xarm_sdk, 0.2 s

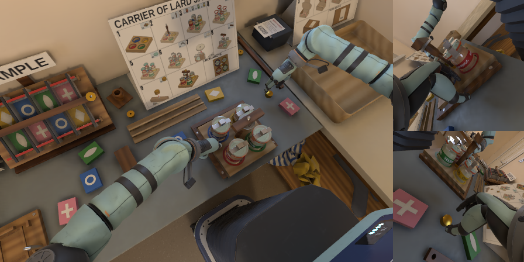R 489 -301 44, 0 0 -100, 5 100 0, 26, tips 13 12 105, 13 66 105, 5 36 62. L 391 34 35, 1 -21 -98, -2 98 -21, 22, tips 13 -16 104, 13 -63 105, 6 -36 62. Base. Camera 255 210 656, 33 -25 -91, -51 -86 6
right.set_servo_cartesian([488.5, -301.3, 44.1, -180.0, 0.1, 176.9])
right.set_gripper_position(278)
right.move_thumb(12.8, 12.3, 104.7)
right.move_index(13.0, 66.1, 105.2)
right.move_middle(5.1, 36.5, 62.3)
left.set_servo_cartesian([390.9, 33.8, 34.8, -167.8, 0.3, -179.0])
left.set_gripper_position(229)
left.move_thumb(13.0, -15.6, 104.5)
left.move_index(12.8, -63.4, 105.4)
left.move_middle(5.6, -36.4, 61.8)
base.move(0.0, 0.0, 0.0)

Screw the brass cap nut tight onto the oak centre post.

right.set_servo_cartesian([487.2, -301.9, 34.7, -180.0, 0.0, 176.4])
right.move_thumb(13.0, 12.6, 104.7)
right.move_index(13.0, 66.3, 105.2)
right.move_middle(5.1, 36.8, 62.8)
left.set_servo_cartesian([391.0, 33.7, 34.7, -167.8, 0.3, -179.0])
left.set_gripper_position(231)
left.move_thumb(13.1, -15.3, 104.5)
left.move_index(12.8, -63.1, 105.4)
left.move_middle(5.6, -36.4, 61.5)
